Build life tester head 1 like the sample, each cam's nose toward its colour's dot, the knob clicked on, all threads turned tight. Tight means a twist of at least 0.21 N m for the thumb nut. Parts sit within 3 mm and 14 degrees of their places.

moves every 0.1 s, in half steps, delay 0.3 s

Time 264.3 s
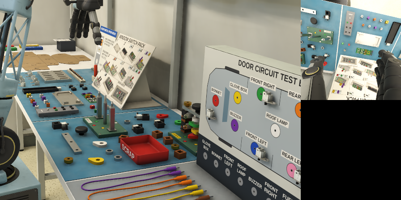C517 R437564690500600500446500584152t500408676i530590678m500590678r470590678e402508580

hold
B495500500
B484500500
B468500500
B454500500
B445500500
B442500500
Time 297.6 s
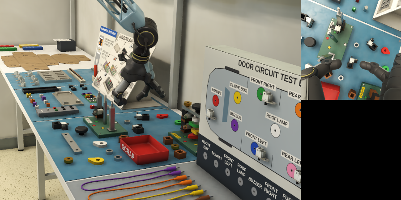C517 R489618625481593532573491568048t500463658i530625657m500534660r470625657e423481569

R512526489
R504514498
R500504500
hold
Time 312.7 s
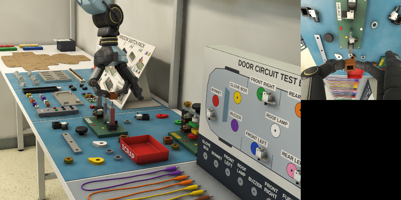C517 R470606616510597479591500541023t500474657i530604672m500520660r470593677e390466577

R498514504505506488500
R496526504505506484500
R496534504t500507497m500489495
R500536502502500496500t500508496m500487493
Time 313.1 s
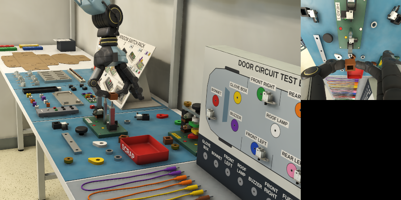C517 R470606616511597480592498540023t500474657i530602674m500520660r470594676e390466577

R502530500t500506497m500490495
R500526498
R498532500m500490496
R500546500
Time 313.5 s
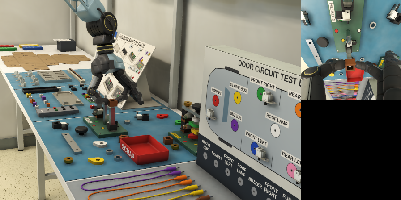C517 R470614616517597482592491538022t500474657i530606672m500520660r470594676e389467581

R500560500
R500562500
R500546500t500507497m500489495
R500524500m500490495
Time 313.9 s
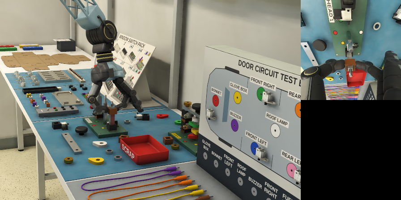C517 R469623616517597482592491538023t500474657i530606672m500520660r470594676e393471585

Rm500490496
R500504500
hold
R500500498
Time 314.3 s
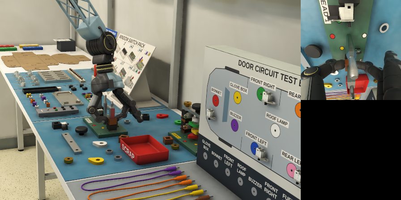C517 R470630617517597482592491538023t500474657i530606672m500520660r470594676e395474589

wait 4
R500500498t500504499i500501499m500494498
Rt500501500i500501500m500499500
Rt500499500m500501500
Ri500501499
Rt500499500
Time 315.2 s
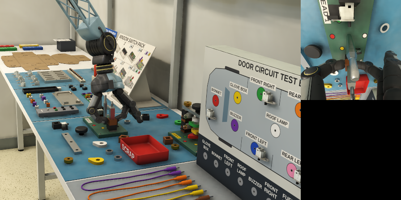C517 R469630616517597482592491538023t500474657i530605672m500520660r470594676e395474589

Rt500498500m500501500
Rt500495500i500500501m500505499r500502499
Rt500491500i500510493m500511499r500514493
Rt500489503i500513491m500513500r500517491
Rt500493501i500513490m500509500r500521488
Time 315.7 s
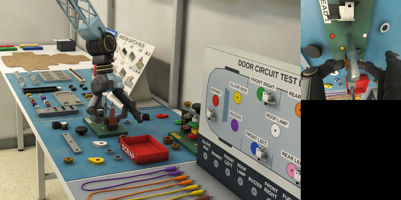C517 R469630616517597482592491538027t500472657i530606672m500522660r470594676e395474589

Rt500497500i500509493r500515490
Rm500501500r500513490
Ri500505496r500509493
hold
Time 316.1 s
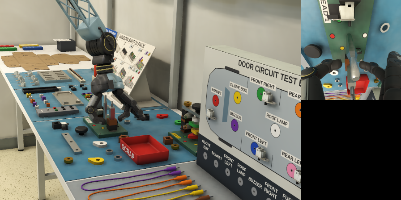C517 R469630616517597482592491538048t500463659i530617664m500534660r470613666e395474589

R500498500i500505496
Ri500504496
R500494500
R500486500
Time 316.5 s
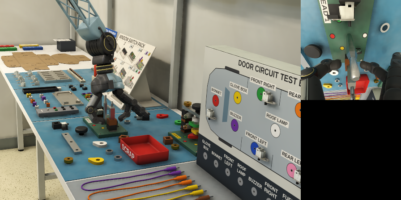C517 R469630616517597482592491538048t500463658i530621660m500535660r470624657e395474589

R500474500i500505496
R500464500i500503497
R502446500i500504496
R504418498500498502500i500501499
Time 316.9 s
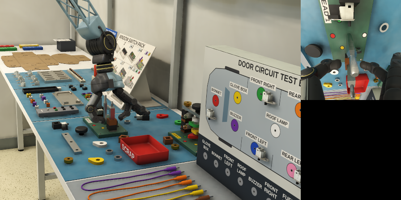C517 R469628616517597482592491538049t500463658i530621660m500535660r470624657e394472587

R518416493502488502500
R541452484504470504500
R561492475506456506500
R569510473508452506500
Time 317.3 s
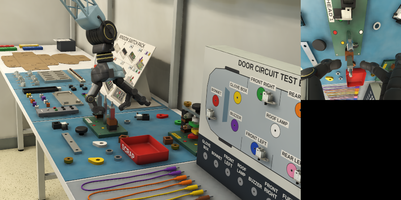C517 R470614616517597483592491539049t500463658i530625657m500535660r470624657e389466579

R565518473508454506500
R563526475508456506500
R563534477506456506500
R561534475506456506500e567526467
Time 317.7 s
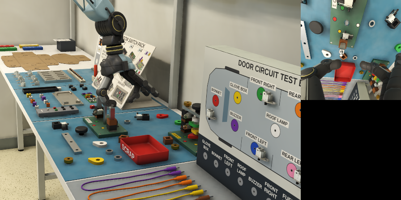C517 R482612612518598492576491565049t500463658i530625657m500535660r470624657e399467570

R561532477506454508500e570530463
R563532477506454508500
R567534473506452508500
R573540471504448510500
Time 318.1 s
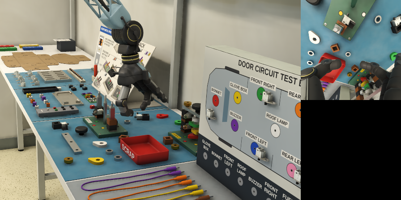C517 R495619607514599501552492585049t500463658i530625657m500535660r470624657e413472563

R573540473502448510500
R561534479502458508500
R539522486502472506500
R522516493502484502500
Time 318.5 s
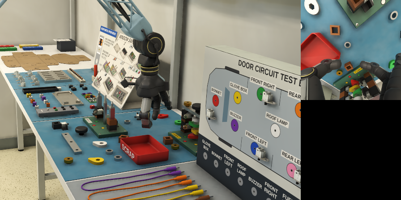C517 R509626602505600507519492598049t500463658i530625657m500535660r470624657e431483553

R512512495500492500500
hold
R500502500
R500502500500500500500
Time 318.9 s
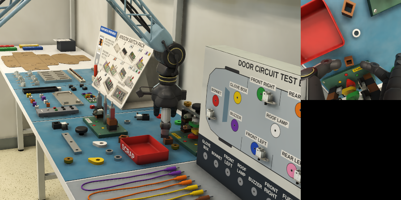C517 R517631599500600509500491600049t500463658i530625657m500535660r470624657e439489550

hold
hold
hold
hold
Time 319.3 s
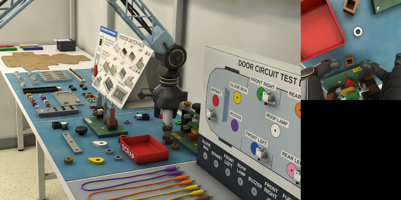C517 R517631599500600509499491600049t500463658i530625657m500535660r470624657e439489550

hold
hold
R498500502
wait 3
R500510498t500503500m500497500
R500522498t500505500m500495500
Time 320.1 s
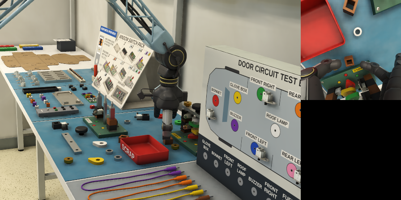C517 R517631599500600509499491600049t500463658i530625657m500535660r470624657e439489550

R500532498
R502532498m500495500
R500522500t500504500m500495500
R500514500t500506500m500495500
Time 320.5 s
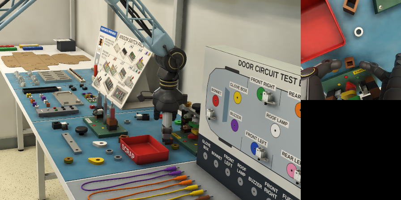C517 R517635599500600509499491600041t500466658i530625657m500531660r470624657e440491550

Rt500505500m500495500
R500502500t500504500m500495500
R500500500t500503500m500495500
Rt500503500m500495500
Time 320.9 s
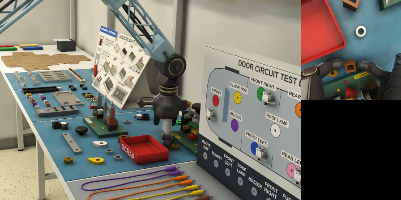C517 R517639599500600509499491600031t500471658i530625657m500525660r470624657e442493551

Rt500499500m500499500
Rt500504497i500496503m500492496r500498501
Rt500509495i500493506m500484491r500495505
Rt500514493i500493506m500478488r500493506
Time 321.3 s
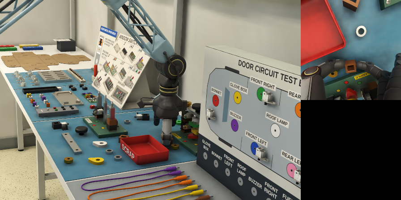C517 R517639599500600509499491600026t500473658i530625657m500522660r470624657e442493551

Ri500492506m500480490r500492506
Rt500515494i500492506m500479490r500492506
R500498500i500492506r500492506
R500488500t500515493i500492505m500479489r500492505
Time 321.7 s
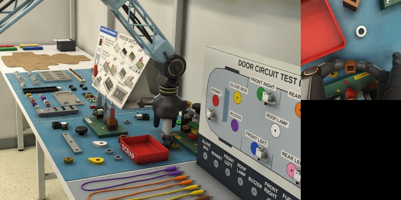C517 R517639599500600509499491600022t500474657i530617663m500519658r470618663e442493551

R498478502i500492505m500478488r500492505
R488466509500506500500i500492505r500492505
R475458519500512500500i500492505r500492505
R452448538500526500500i500492504r500492505
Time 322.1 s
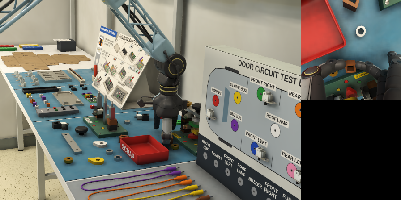C517 R517637599500600509499491600022t500474658i530607670m500520659r470608670e441492550

R429444557498536500500
R415444570496542500500
R413444572496544500500i500497501r500499500
R413446568498546502500
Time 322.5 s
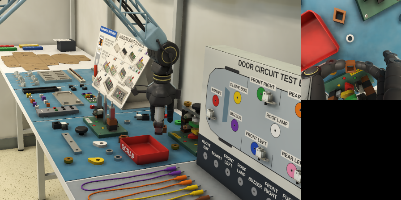C517 R508627606502600509516491598022t500474658i530598675m500520659r470599675e431483555

R413446568498546502500
R411450572498544502500r500499500
R411454574498544502500i500499501r500498501
R409462574498548502500
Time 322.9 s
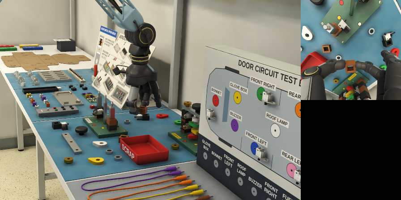C517 R490616621504600506547493588022t500474658i530596676m500520659r470598675e414473565

R408470576498548502500r500497501
R407480574498546502500
R415488568498542502500
R434492553498534502500
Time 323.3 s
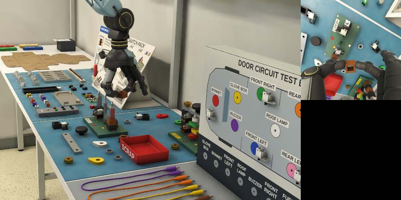C517 R471607636505600504574494567022t500474658i530595677m500520659r470596676e399468573

R454496538498524502500
R473498523500516500500
R483498515500510500500
hold
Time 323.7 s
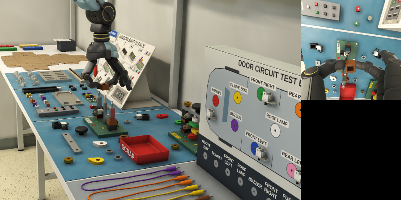C517 R456605648504600501589496546022t500474658i530595677m500520659r470594677e390467579

R498500502
hold
hold
hold
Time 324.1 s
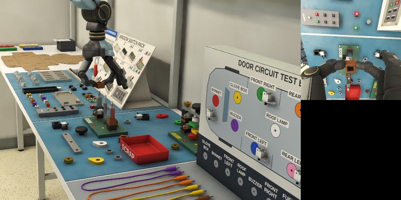C517 R454605650504600501591496542022t500474658i530595677m500520659r470594677e389467580

R500510500502514500500
R498520500502526498500
R498532500500522498500
R500536500
R502532498
